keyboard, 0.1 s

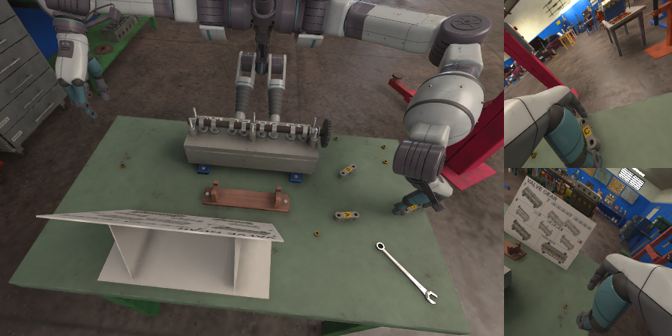R -407 431 543, 1 100 1, -9 1 -100, 33, tips 21 21 153, 22 95 154, 9 54 92. L 498 627 351, -1 100 0, -97 0 -24, 52, tips 21 -8 153, 21 -108 155, 9 -54 93. Base. Camera 651, 2 79 61, 100 -3 0

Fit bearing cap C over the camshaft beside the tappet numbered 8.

R> x1 L> x10 thumb 0 -3 0 index 0 4 0
